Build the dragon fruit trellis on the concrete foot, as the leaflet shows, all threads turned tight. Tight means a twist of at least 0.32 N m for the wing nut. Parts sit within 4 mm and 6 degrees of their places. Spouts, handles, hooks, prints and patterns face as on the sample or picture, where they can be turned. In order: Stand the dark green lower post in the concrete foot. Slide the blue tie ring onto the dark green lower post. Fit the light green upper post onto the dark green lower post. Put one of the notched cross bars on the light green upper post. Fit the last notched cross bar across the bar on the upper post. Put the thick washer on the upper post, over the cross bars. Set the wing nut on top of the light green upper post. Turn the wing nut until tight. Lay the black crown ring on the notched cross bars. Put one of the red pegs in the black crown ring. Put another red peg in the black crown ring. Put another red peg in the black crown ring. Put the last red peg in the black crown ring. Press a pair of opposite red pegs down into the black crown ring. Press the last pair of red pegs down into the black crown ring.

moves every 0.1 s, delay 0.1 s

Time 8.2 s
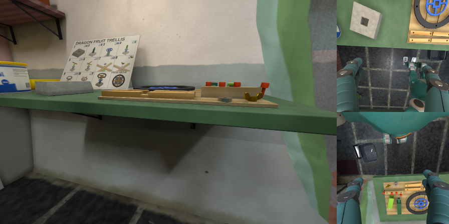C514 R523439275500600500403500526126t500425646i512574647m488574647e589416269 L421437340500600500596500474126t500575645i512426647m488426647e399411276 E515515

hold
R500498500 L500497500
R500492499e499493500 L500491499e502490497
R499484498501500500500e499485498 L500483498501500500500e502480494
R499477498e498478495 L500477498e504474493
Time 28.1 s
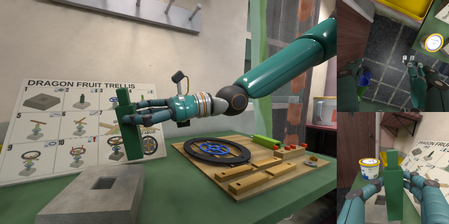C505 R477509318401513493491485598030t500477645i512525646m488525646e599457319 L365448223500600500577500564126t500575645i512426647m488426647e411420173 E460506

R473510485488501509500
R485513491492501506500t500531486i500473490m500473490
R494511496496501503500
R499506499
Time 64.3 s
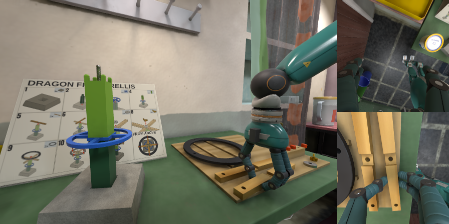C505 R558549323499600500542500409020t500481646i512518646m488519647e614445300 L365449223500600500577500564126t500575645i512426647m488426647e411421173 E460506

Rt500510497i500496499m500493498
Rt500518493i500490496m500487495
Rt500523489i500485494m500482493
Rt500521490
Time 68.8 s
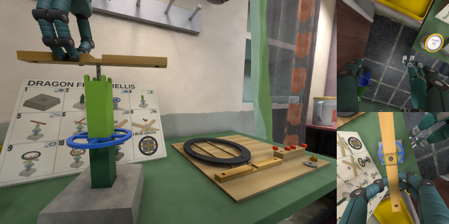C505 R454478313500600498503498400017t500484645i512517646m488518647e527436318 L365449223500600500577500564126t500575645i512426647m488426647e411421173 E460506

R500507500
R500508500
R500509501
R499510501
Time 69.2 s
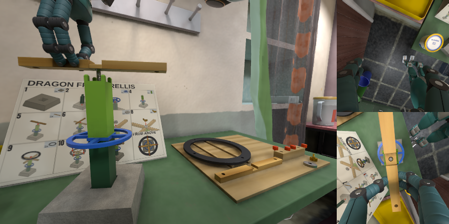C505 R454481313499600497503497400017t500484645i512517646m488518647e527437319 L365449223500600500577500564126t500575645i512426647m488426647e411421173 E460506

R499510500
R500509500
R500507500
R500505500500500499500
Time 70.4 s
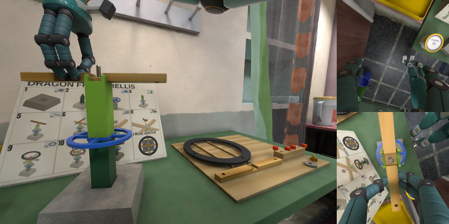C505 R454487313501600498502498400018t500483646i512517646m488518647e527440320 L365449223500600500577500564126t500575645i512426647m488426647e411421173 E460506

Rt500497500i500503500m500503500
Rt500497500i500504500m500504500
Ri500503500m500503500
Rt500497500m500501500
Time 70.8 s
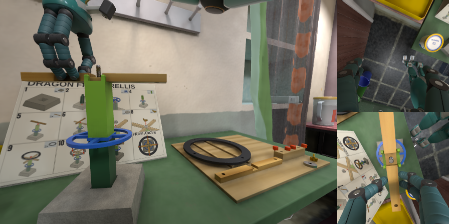C505 R454487313501600498502498400024t500480646i512520647m488522647e527440320 L365449223500600500577500564126t500575645i512426647m488426647e411421173 E460506

hold
hold
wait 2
R500490500t500496500i500504500m500503500
R502479500500499500500
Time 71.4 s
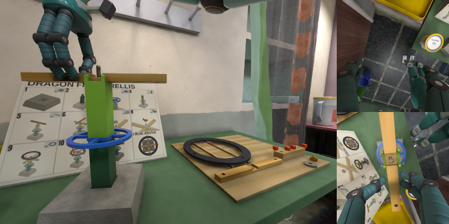C505 R454486313501600497502497400029t500477646i512522647m488523647e527440320 L365449223500600500577500564126t500575645i512426647m488426647e411421173 E460506

R513473502500498500500
R526473505500497500500
R539478508500496500500
R547484510500496500500
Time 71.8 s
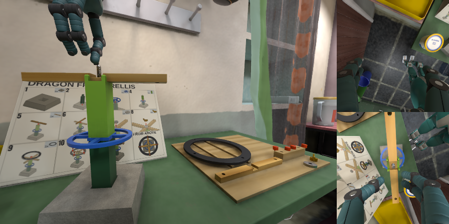C505 R462475315501600498506498400036t500473646i512526647m488526647e532435320 L365449223500600500577500564126t500575645i512426647m488426647e411421173 E460506

R550488511500496500500
R549490510500496500500
R549496510500497500500
R550503511500497500500e550503500
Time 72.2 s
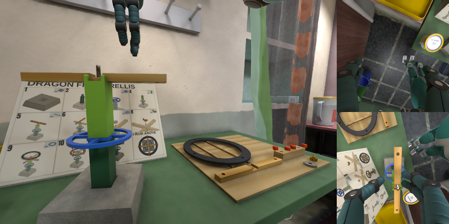C505 R484470319500600498512498401036t500473646i512526647m488526647e552434323 L365449223500600500577500564126t500575645i512426647m488426647e411421173 E460506

R549512511500496500500e550507498
R546519510500496500500
R542526509500496500500
R539532509500496500500
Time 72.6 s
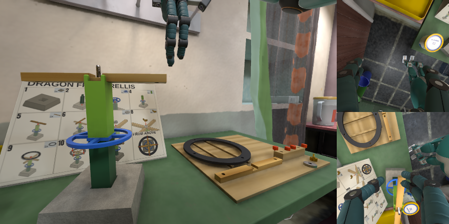C505 R505476324499600498517499402036t500473646i512526647m488526647e574438323 L365449223500600500577500564126t500575645i512426647m488426647e411421173 E460506

R536536509501496499500
R533539508501497499500
R531541507500497500500
R529542507500496500500
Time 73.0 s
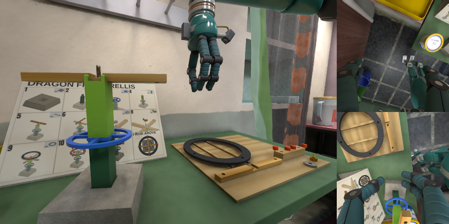C505 R521493327500600499523499403036t500473646i512526647m488526647e592445319 L365449223500600500577500564126t500575645i512426647m488426647e411421173 E460506

R528543507500496500500
R528543507500497500500
R529543507501497500500
R529542506501496500500
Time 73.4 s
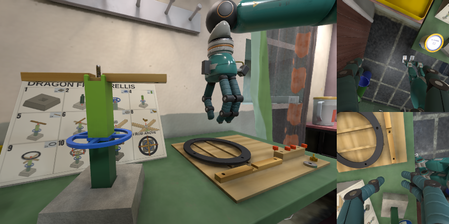C505 R533512330500600499528499404036t500473646i512526647m488526647e604449312 L365449223500600500577500564126t500575645i512426647m488426647e411421173 E460506

R528543506501496500500
R527543507501496500500
R525542506500497500500
R521540505500497500500
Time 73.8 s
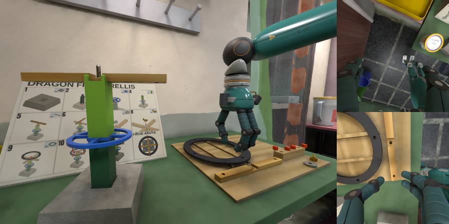C505 R546531332500600500535500406036t500473646i512526647m488526647e611450306 L365449223500600500577500564126t500575645i512426647m488426647e411421173 E460506

R512532503
R504521501501499500500
R501510500
R500503500
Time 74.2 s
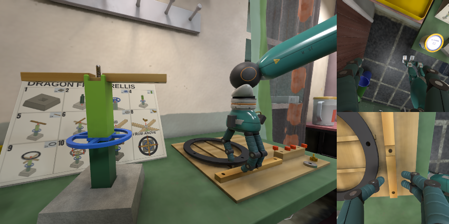C505 R550543333499600500537500407036t500473646i512526647m488526647e612451306 L365449223500600500577500564126t500575645i512426647m488426647e411421173 E460506

hold
hold
R499506500499499500500
R499512501499498499500
R500513501
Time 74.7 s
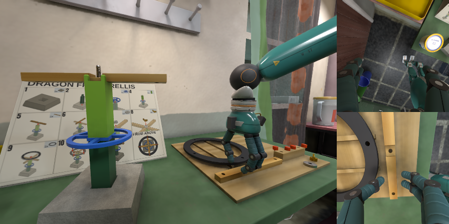C505 R550544333499600499538500407036t500473646i512526647m488526647e611452307 L365449223500600500577500564126t500575645i512426647m488426647e411421173 E460506

R500511500
R500507500
hold
hold
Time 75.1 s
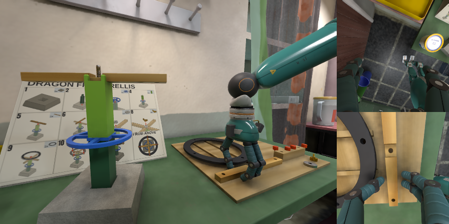C505 R550549333500600499539499408036t500473646i512526647m488526647e610453309 L365449223500600500577500564126t500575645i512426647m488426647e411421173 E460506

hold
Rt500506500i500495500m500494500
hold
Rt500506500i500495500m500494500
Rt500506500i500495500m500494500
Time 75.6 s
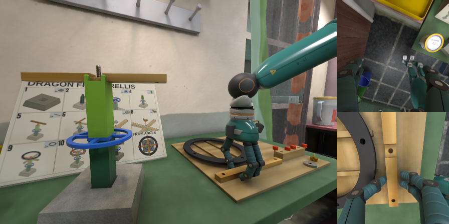C505 R550549333500600499539499408027t500478646i512522647m488521647e610453309 L365449223500600500577500564126t500575645i512426647m488426647e411421173 E460506

Rt500506500i500495500m500494500
Rt500506500i500495500m500494500
Rt500500499i500495500m500499499
Rt500506498i500497499m500494498
Rt500515493i500491496m500488495
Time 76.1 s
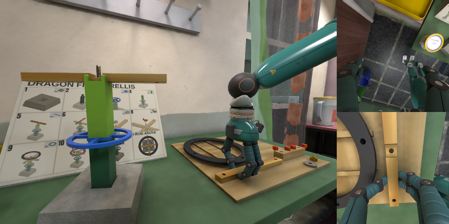C505 R550549333500600499539499408020t500481647i512518647m488518648e610453309 L365449223500600500577500564126t500575645i512426647m488426647e411421173 E460506

Rt500523490i500486494m500483493
Rt500523490i500485494m500482493
Rt500522490
Rm500482493
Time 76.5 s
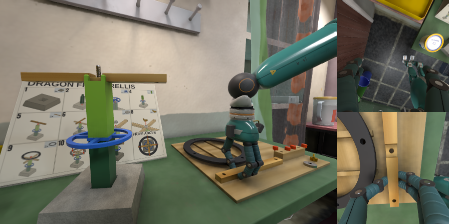C505 R550549333500600499539499408017t500483645i512517646m488517647e610453309 L365449223500600500577500564126t500575645i512426647m488426647e411421173 E460506

hold
Ri500484494
hold
L500499499
L499498497501499500500
L499496495502498500500
L498494492503498501500
L498493490504497501500
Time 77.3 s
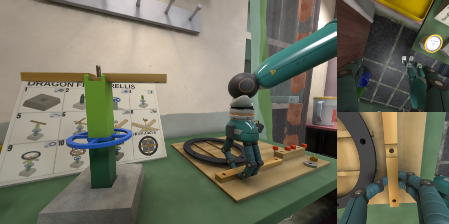C505 R550549333500600499539499408017t500483645i512517646m488517647e610453309 L365448222500600502575499566126t500575645i512426647m488426647e411421172 E460506

L498493489504496501500
L497492487505496501500e503497484
L497492486506496501500e504497481
L497492484507495501500e503499478
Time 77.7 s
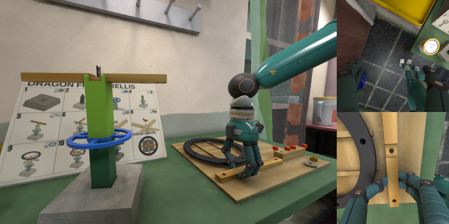C505 R550549333500600499539499408017t500483645i512517646m488517647e610454309 L364444217498600509571495570126t500575645i512426647m488426647e411421165 E460506

L497494483508494500500e502502477
L497494482509494499500e502504475
L497496483509495499500e500506475
L498496484510495498500e500508474
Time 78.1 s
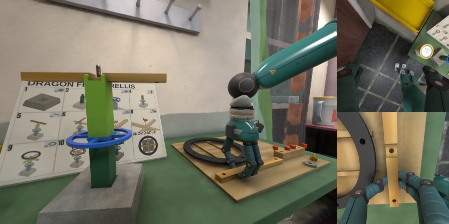C505 R550549333500600499539499408017t500483645i512517646m488517647e610453309 L362441210497598521565486575126t500575645i512426647m488426647e412421155 E460506

L498500484511495497500e499510474
L497503486512495496500e498514474
L498504490512496496500e497516476
L500506493512497495500e495518478
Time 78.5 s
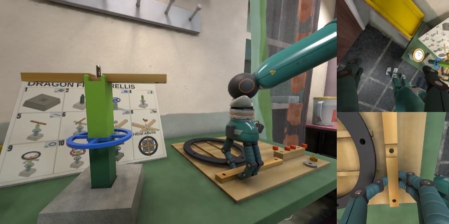C505 R550549333500600499539499408017t500483645i512517646m488517647e610454309 L361442204499593538558470575126t500575645i512426647m488426647e412426143 E460506

L501508497512498494500e494521480
L502510502513499493500e492523482
L504510508513500492500e490525486
L507510514512502491500e489526491
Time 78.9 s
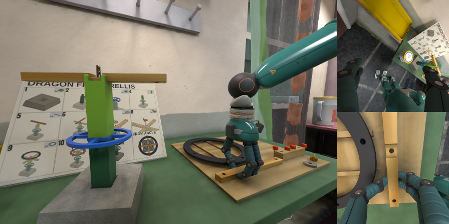C505 R550549333500600499539499408017t500483645i512517646m488517647e610453309 L362445204506583555553451569126t500575645i512426647m488426647e409435134 E460506

L509511519512503490500e486527496
L511510525512504491500e485527500
L513508530512506491500e483527505
L514508536511507492500e483525510
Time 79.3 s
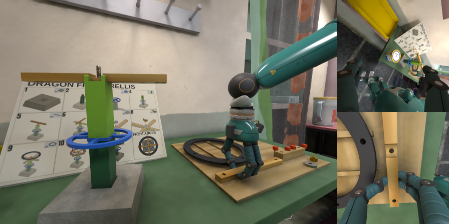C505 R550549333500600499539499408017t500483645i512517646m488517647e610453309 L367450214520570568548432556126t500575645i512426647m488426647e403446132 E460506

L518505546512508492500e481525516
L520505549511508493500e481524520
L524501549510509495500e483516523
L530500551509510495500e484512528
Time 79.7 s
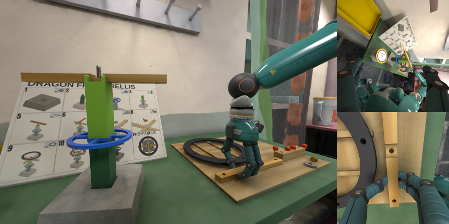C505 R550549333500600499539499408017t500483645i512517646m488517647e610454309 L376452234536555575545419538126t500575645i512426647m488426647e395457139 E460506

L535497552508510495500e485511531
L539494553508510497500e487507533
L542495553508510499500e489502535
L544495551507509500500e492498535
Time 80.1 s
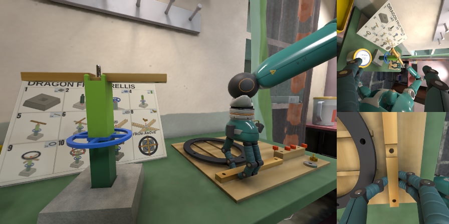C505 R550549333500600499539499408017t500483645i512517646m488517647e610453309 L392450257551544574545413521126t500575645i512426647m488426647e389461153 E460506

L546494548507509500500e494495536
L549495544506509501500e497492535
L550497540505508502500e499490534
L551495535505508503500e501488533
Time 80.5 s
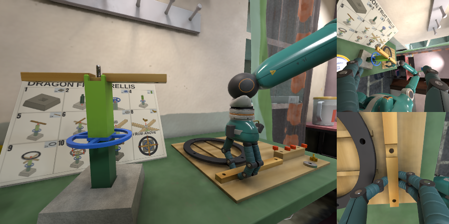C505 R550549333500600499539499408017t500483645i512517646m488517647e610454309 L414448278561538569548413506126t500575645i512426647m488426647e386460169 E460506

L551499531504508503500e503487531
L549498525504507504500e505484527
L546500521503506504500e506484524
L543502518502505504500e507485524
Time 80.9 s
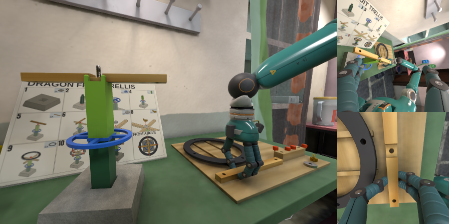C505 R550549333500600499539499408017t500483645i512517646m488517647e610453309 L437447291567538564553415495126t500575645i512426647m488426647e387453183 E460506

L540502514502505504500e507487520
L536502510502505504500e508486517
L530504508502504503500e507488514
L525503506502503503500e507488511
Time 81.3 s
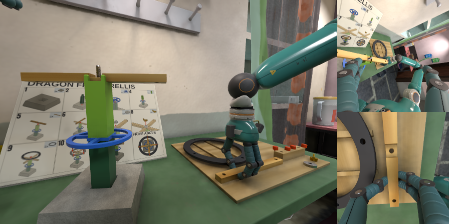C505 R550549333500600499539499408017t500483645i512517646m488517647e610454309 L454448297569540560557419488126t500575645i512426647m488426647e391447193 E460506

L520504505501502503500e506491510
L516501504501502502500e505492507
L512503503
L507501501500501501500
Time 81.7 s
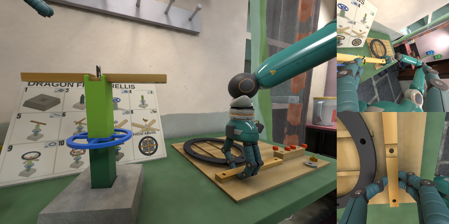C505 R550549333500600499539499408017t500483645i512517646m488517647e610453309 L462449299570542558560421485126t500575645i512426647m488426647e393442197 E460506

L502500500
hold
hold
hold
R500490500 L506504505t500493500i500507500m500507500
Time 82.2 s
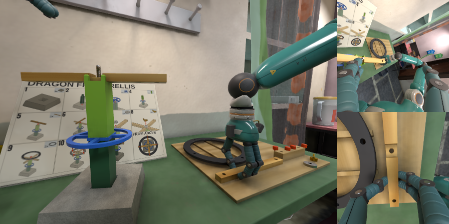C505 R550549333500600499539499408017t500483645i512517646m488517647e610453309 L463449299570542558560422484126t500575645i512426647m488426647e394442198 E460506

R499480500499501501500t500521491i500483493 L514508512t500488500i500512500m500512500
R498473501495503506500 L523513519t500489500i500511500m500511500
R496471501491504510500 L529517524500499500500t500491500i500511500m500511500
R491471503489505512500 L530518525t500493500i500511500m500511500
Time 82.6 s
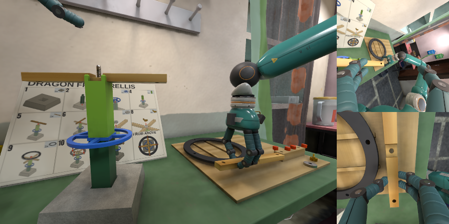C505 R549540333494600494536497407017t500483645i512517646m488517647e612451306 L471454305570542557560422485108t500563646i512438647m488438647e396442204 E460506

R485472504488506513500 L527516522t500494500i500511500m500511500
R482472504488506513500 L519512517t500494500i500511500m500511500
R481472503488506512500 L513508511t500494500i500511500m500511500
R482473503487506511500 L506503505t500493500i500511500m500511500
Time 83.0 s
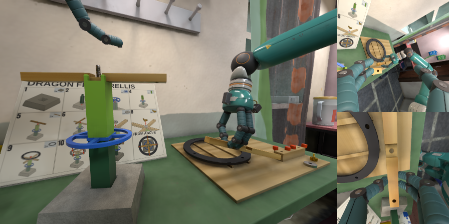C505 R542527335475594478529486405017t500483645i512517646m488517647e613450303 L481460314570543558560422485086t500555646i512452647m488452647e401442215 E460506

R482474503487506512500 Lt500492500i500511500m500511500
R481474504487505512500 Lt500491500i500512500m500512500
R482474504486505511500 Lt500491500i500512500m500512500
R482474503486505511500 L500501500t500491500i500505500m500505500
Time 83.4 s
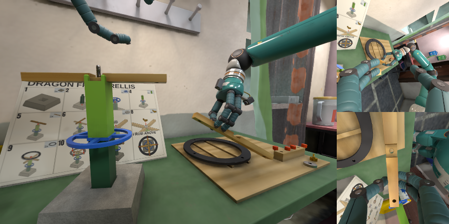C505 R534515336457582463524472407017t500483645i512517646m488517647e611450306 L482461315569542558560422485063t500545646i512465647m488465647e402442217 E460506

R482474503486505511500 Lt500491500i500506500m500506500
R482473504485504511500 Lt500489500
R482474504485504510500 Lt500497499i500504499m500504499
R481474503485504510500e489501509 Lt500486496i500512497m500512497
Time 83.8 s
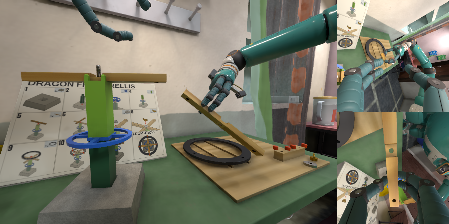C505 R525503337442564450524455414017t500483645i512517646m488517647e608452310 L482461315569542558560422485045t500534646i512472647m488472647e402442217 E460506

R481474503485504510500e489500509 Lt500497500i500501500m500501500
R481474503485503510500e489502509 L500499500500500499500t500488498i500507499m500507499
R482476503485503510500e488503510 L500500500t500501501i500495501m500495501
R482475504485502509500
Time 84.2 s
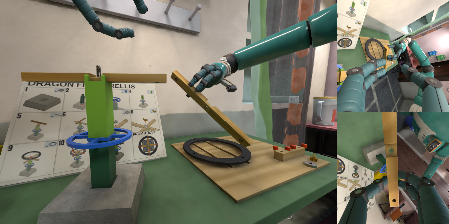C505 R517492338431542442527440425017t500483645i512517646m488517647e603453314 L482461315570542558560421485029t500525644i512478646m488478646e402442217 E460506

R481474503484502509500
R481476503484502510500
R481476503485501510500
R479476503484501509500
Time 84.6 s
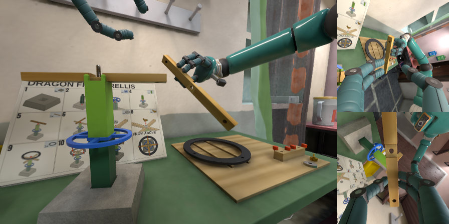C505 R508480340425517437534428440017t500483645i512517646m488517647e598454318 L482461315570542558560421485037t500528645i512474646m488474646e402442217 E460506

R479476503484501509500
R479476503485500510500
R478477503484500510500
R476479503484500509500
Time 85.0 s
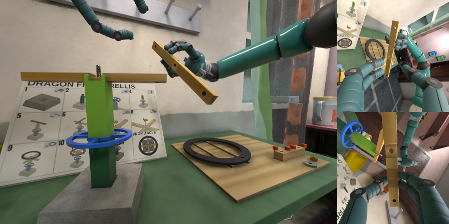C505 R499468341424491436545421458017t500483645i512517646m488517647e592457323 L482461315570542558560421485037t500528645i512474646m488474646e402442217 E460506

R476480503484499509500
R475482503485498509500
R476486503486498508500
R481490502489499506500
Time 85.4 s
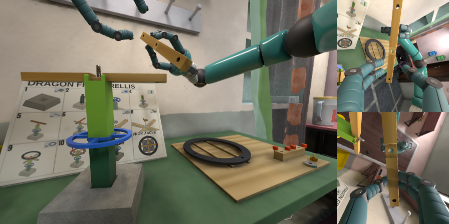C505 R488459343428467440556420477017t500483645i512517646m488517647e584461327 L482461315570542558560421485037t500528645i512474646m488474646e402442217 E460506

R488494501493500504500
R494497501497500503500
R498499500499500501500
hold
